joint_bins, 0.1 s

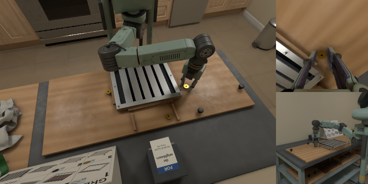R joints 34 103 -75 109 -72 99 -54, 637 177 920, 0 1 -100, 74 68 0, 34. Torso joints 585. Base. Camera 1026 -164 1556, -54 12 -84, 24 97 -1

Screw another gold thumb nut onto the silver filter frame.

128 128 128 128 128 128 128 32 128 128 128 128
